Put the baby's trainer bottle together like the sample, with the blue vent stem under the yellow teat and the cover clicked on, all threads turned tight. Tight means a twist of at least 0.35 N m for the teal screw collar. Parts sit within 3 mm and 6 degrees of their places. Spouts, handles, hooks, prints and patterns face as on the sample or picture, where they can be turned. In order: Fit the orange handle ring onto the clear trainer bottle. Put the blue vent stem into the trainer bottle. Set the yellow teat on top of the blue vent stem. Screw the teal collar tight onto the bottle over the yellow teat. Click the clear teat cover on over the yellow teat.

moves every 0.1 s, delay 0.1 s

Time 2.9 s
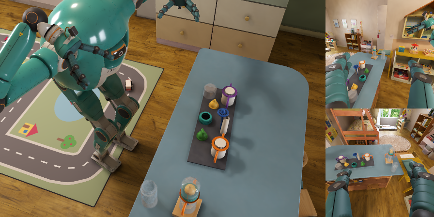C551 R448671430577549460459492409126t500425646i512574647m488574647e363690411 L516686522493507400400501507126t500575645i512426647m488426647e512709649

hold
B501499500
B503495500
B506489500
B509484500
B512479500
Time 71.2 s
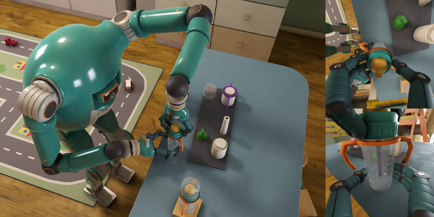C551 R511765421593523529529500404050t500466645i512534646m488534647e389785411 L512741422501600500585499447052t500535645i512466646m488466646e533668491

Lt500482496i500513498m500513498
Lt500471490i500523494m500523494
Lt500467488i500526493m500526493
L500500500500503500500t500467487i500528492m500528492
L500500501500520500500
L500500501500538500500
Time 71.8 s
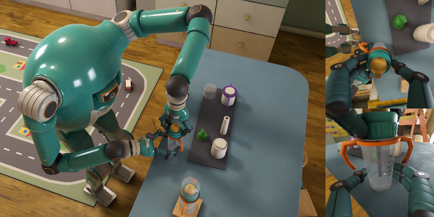C551 R511765421593523528529500404050t500466645i512534646m488534647e389785411 L512741422501600500582499442048t500532645i512467646m488467646e533668491

L500500501501546500500
L499500500501548500500
L499500500501548500500e503507501
L499501501500547500500
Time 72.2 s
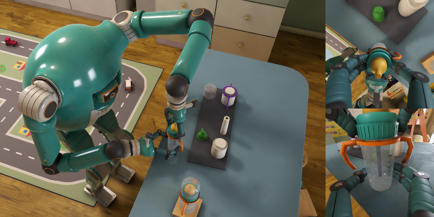C551 R511765421593523528529500404050t500466645i512534646m488534647e389785411 L512742422501600500526499403048t500532645i512467646m488467646e534672492

L499500501500547501500
L500500501501548501500e502505501
L500501501501548500500
L500501501500548500500
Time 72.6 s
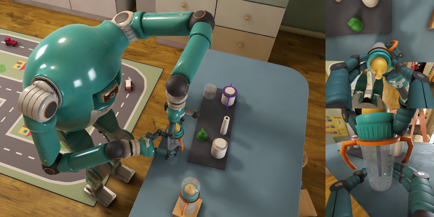C551 R511765421593523528529499404050t500466645i512534646m488534647e389785411 L512742422500600499455499410048t500532645i512467646m488467646e536675493

L500501501501547500500
L500501501501547500500
L500501500501548501500e502506501
L501501501501547500500
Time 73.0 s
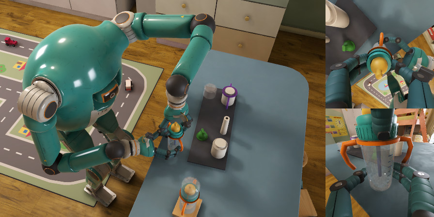C551 R511765421593523528529500404050t500466645i512534646m488534647e390785411 L512742422500600499407499462048t500532645i512467646m488467646e537679493

L501501500500548500500
L500501500500545500500
L500500500501528500500
hold
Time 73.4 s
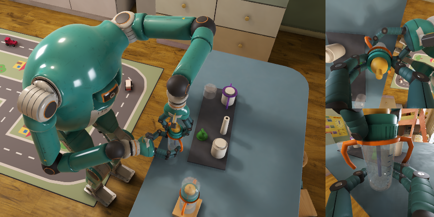C551 R511765421593523528529500404051t500466645i512534646m488534646e389785411 L512742422499600499404500527048t500532645i512467646m488467646e538681493

hold
hold
L500500501500505500500
L500500500500508500500
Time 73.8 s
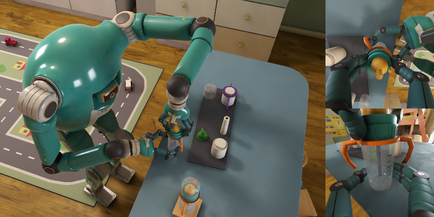C551 R511765421593523527528500404050t500466645i512534646m488534646e389785412 L512742422499600500405499530048t500532645i512467646m488467646e538682493

L500500500500507500500
hold
hold
Lt500475492i500521495m500521495
Lt500491498i500507499m500507499
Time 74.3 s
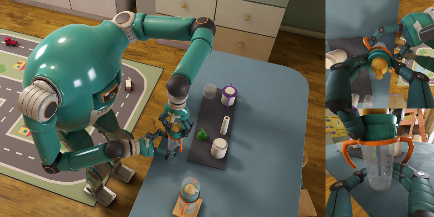C551 R511765421593523527528500404050t500466645i512533646m488533646e389785412 L512742422499600500407500536048t500532645i512467646m488467646e538682493

Lt500501500i500499500m500499500
Lt500502500i500498500m500498500
Lt500503500i500497500m500497500
Lt500503500i500496500m500496500
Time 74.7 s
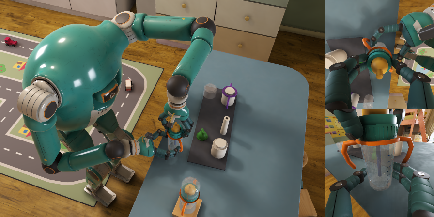C551 R511765421593523528529500404050t500466645i512533646m488533646e389785412 L512742422499600500407500537054t500536645i512465646m488465646e538682493

Lt500508500i500493500m500493500
Li500495500m500495500
Lt500504500
hold
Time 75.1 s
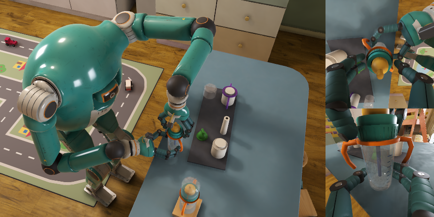C551 R511765421593523529529500404050t500466645i512533646m488533646e389785411 L512742422499600500407499537066t500542645i512459646m488459646e538682493

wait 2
L500493500
L500483500
L501471501e497483503
L502464504498499500500t500504500i500496500m500496500e497479509
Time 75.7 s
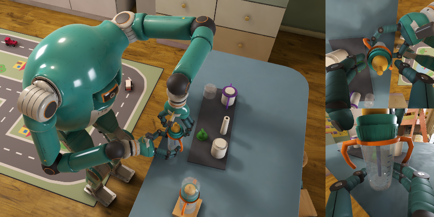C551 R511765421593523529529500404050t500466645i512533646m488533646e389785411 L512739422499600500407499537067t500543645i512459646m488459646e537680493

L511474519493495501500
L520490536488491501500
L524501544485489501500
L524506544484489501500
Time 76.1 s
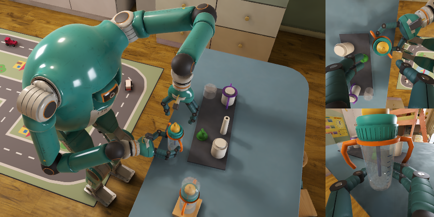C551 R511765421593523529529500404050t500466645i512534646m488533646e389784411 L517728430499599489405503530073t500546645i512456646m488456646e540675508

L523509543485490501500
L523511543485490501500e486507579
L524512543485490501500
L524513544484489501500
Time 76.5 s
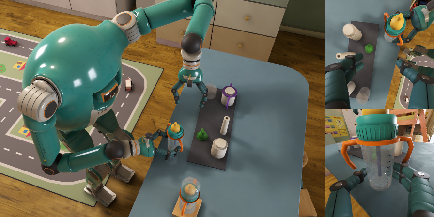C551 R511765421593523529530500404050t500466645i512534646m488533646e389784411 L528731449502594466401507513074t500546645i512455646m488455646e539680542

L523512542484489501500
L523513542485489502500
L523514542485490502500
L524515543485490501500
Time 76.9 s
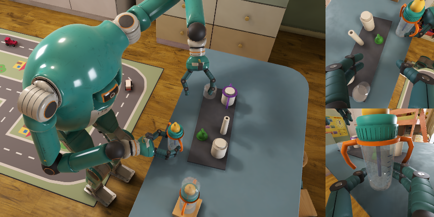C551 R511765421593523529530500404050t500466645i512534646m488533646e389785411 L538737468508583445400507495074t500546645i512455646m488455646e521680573

L523516542484489501500
L522517540485490501500e466495521
L521519535487491500500e477505516
L518520529489492499500
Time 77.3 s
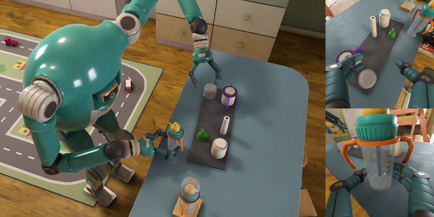C551 R511765421593523529529500404050t500466645i512534646m488533646e389785411 L548744486517569430402502478074t500546645i512455646m488455646e502675586

L511518518494495500500
L504514507
L500509501500500500500
L500504500
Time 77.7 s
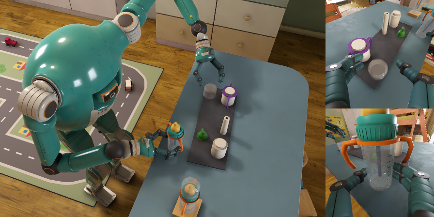C551 R511765421593523529529500404050t500466645i512534646m488533646e389785411 L554751495523561424404499470074t500546645i512455646m488455646e499679590

hold
hold
hold
L500507500t500497500i500502500m500502500
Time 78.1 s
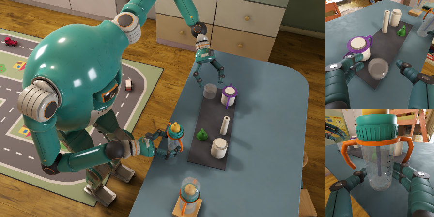C551 R511765421593523529529500404050t500466645i512534646m488533646e389785411 L554752495523561424404500470074t500546645i512455646m488455646e499680589

L500514500t500492500i500506500m500506500
L501520500t500496500i500503500m500503500
L501523500t500500501i500501500m500501500
L501519500i500498500
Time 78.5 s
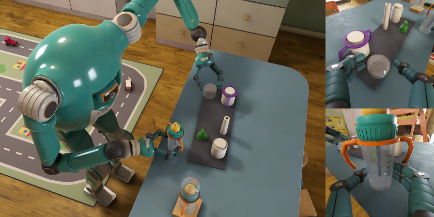C551 R511765421593523529529500404050t500466645i512534646m488533646e389785411 L554759495523561424404499470066t500541645i512459646m488459646e502681589

L500513501t500502500
L500507501i500499500m500499500
L500504500
hold
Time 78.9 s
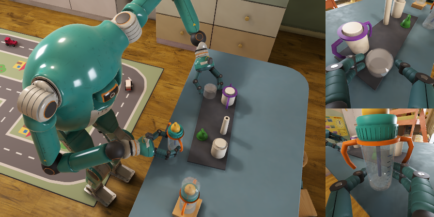C551 R511765421593523529529500404050t500466645i512534646m488533646e389785411 L554764495523561424404500470069t500544645i512457646m488458646e505684588

hold
Lt500496500i500504500m500504500
Lt500495500i500505500m500505500
Lt500495500i500505500m500505500
Lt500495500i500505500m500505500
Lt500495500i500505500m500505500
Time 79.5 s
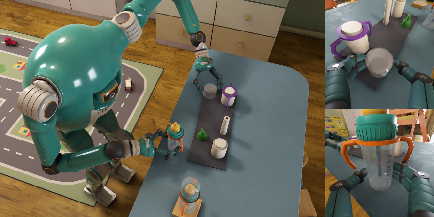C551 R511765421593523529529500404050t500466645i512534646m488533646e389785411 L554764495523561424404500470061t500540645i512461646m488462646e505684587

Lt500495500i500505500m500505500
Lt500500501i500505500m500501500
Lt500498500i500502500m500502500
Lt500490498i500505499m500506499
Lt500483496i500510498m500511498
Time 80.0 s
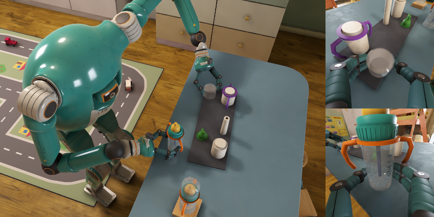C551 R511765421593523529529500404050t500466645i512534646m488533646e389785411 L554764495523561424404500470055t500537646i512466647m488465647e505684587

Lt500482496i500512498m500513498
Lt500483496i500514497m500514497
Lm500515497
hold
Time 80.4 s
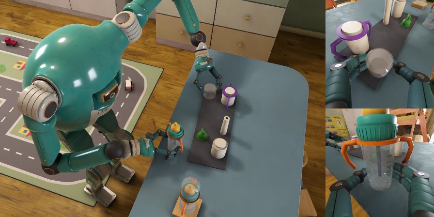C551 R511765421593523529529500404050t500466645i512534646m488533646e389785411 L554764495523561424404500470051t500534645i512466646m488466646e505684587

Li500513498m500514498
L500499500
L500492500
L499483499
L497472496499501500500
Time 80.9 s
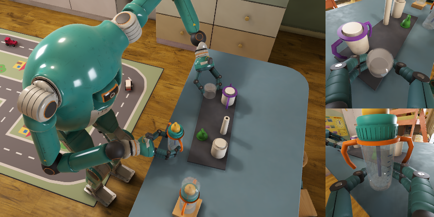C551 R511765421593523529529500404050t500466645i512534646m488533646e389785411 L554763495523561424404500470050t500534645i512467646m488467647e504683588

L495462492499502500500
L491457484500504500500
L487458476500506500500e497492499
L483463469500508500500
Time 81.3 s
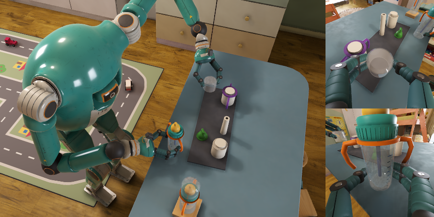C551 R511765421593523529529500404050t500466645i512534646m488533646e389785411 L552747491521561423404500474050t500534645i512467646m488467647e500678589

L480468464500509500500
L478474461499510500500
L477478459499511500500
L476482457500511500500
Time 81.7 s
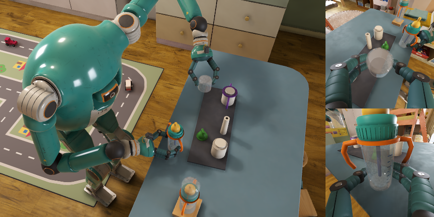C551 R511765421593523529529500404050t500466645i512534646m488533646e389784411 L543733476510561421401500487050t500534645i512467646m488467647e505677586

L475486456500511500500
L475487456499511500500
L475487456499511500500
L475488456500511500500
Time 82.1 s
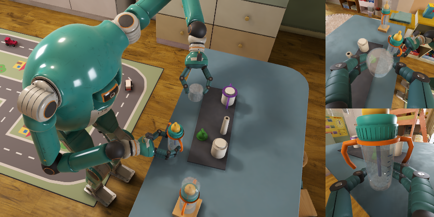C551 R511765421593523529529500404050t500466645i512534646m488533646e389784411 L532726456497561421400500504050t500534645i512467646m488467647e519679575

L475489456500511500500e531501458
L476491458499511500500
L477494459499511500500
L479501464500509500500
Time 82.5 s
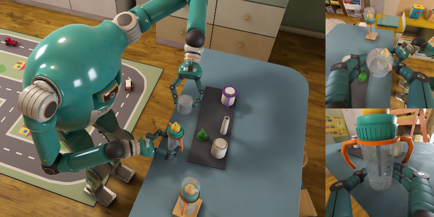C551 R511765421593523529529500404050t500466645i512534646m488533646e389785411 L520721437483560422402500521050t500534645i512467646m488467647e533680557

L483506470500507500500
L490510483499504500500
L497511495
L500507501
